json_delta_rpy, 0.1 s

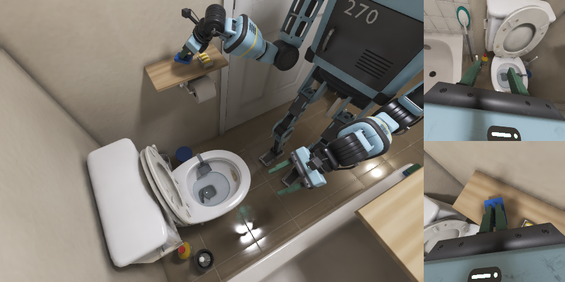R 436 -482 956, 32 -57 -76, -87 -49 0, 7. L 521 112 882, 70 -33 -64, -43 -90 -1, 60. Base. Camera 806 150 1505, -31 -39 -87, -77 64 -1

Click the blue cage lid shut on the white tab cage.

{"right": {"position": {"x": -2.9, "y": 2.7, "z": -0.2}, "rotation": {"roll": 0.1, "pitch": 0.1, "yaw": -2.3}, "grip": 0.00}}
